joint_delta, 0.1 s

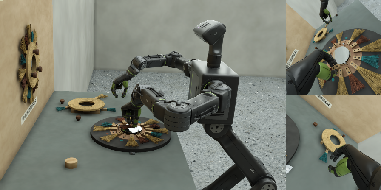R joints 77 78 -75 122 61 -68 51, 456 -326 930, 0 1 -100, 100 -4 0, 20, tips 15 29 124, 24 64 126, 6 64 125, -10 40 66, -21 40 59. L joints 88 52 -88 124 84 -54 7, 390 82 926, 1 0 -100, -40 92 -1, 11, tips 15 -34 124, 23 -60 125, 6 -60 125, -10 -43 56, -22 -41 51. Torso joints 365. Base. Camera 464 1634 1580, -7 -95 -31, -100 5 6

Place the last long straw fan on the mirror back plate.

R496483510416455446584501t500501500i500499500m500499500l500500500 L498507502504514499483489t502483494i499508497m500508496r500500500l501500500 B500500500
